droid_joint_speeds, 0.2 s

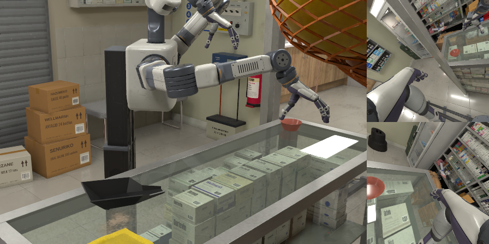R joints 107 67 -97 93 -97 64 -156, 610 -390 93, 0 0 -100, 100 7 0, 96, tips 15 -24 116, 21 117 118, 4 117 119, -13 117 116, -28 111 98. L joints 138 20 -76 117 108 -101 100, 321 -3 279, 0 0 -100, -100 0 0, 96, tips 15 12 123, 21 -106 124, 4 -106 125, -13 -107 122, -28 -104 102. Torso joints 774. Camera 357 -1839 506, -10 95 -29, 99 11 2

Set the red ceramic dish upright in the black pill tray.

[-0.06, -0.15, 0.06, 0.22, 0.01, -0.03, 0.06, 0.00, 0.000, 0.025, 0.015, 0.000, -0.033, 0.016, 0.000, -0.029, 0.013, 0.000, -0.024, 0.012, 0.002, -0.015, 0.010, 0.00, 0.02, 0.00, 0.01, 0.00, 0.00, -0.01, 0.00, 0.000, 0.000, 0.000, 0.000, 0.000, 0.000, 0.000, 0.000, 0.000, 0.000, 0.000, 0.000, 0.000, 0.000, 0.000, 0.000]
